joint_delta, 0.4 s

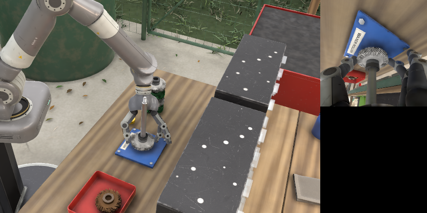R joints -9 27 3 114 -54 57 18, 553 -23 54, 5 -45 -89, 99 12 0, 83, tips 0 -57 176, 30 99 175, 0 49 178, -30 95 176. Torso joints 625. Camera 562 -985 1012, 4 77 -64, 100 1 7

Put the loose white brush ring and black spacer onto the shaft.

R501498500500501503497509t500495501i500500500m500505500r500500500
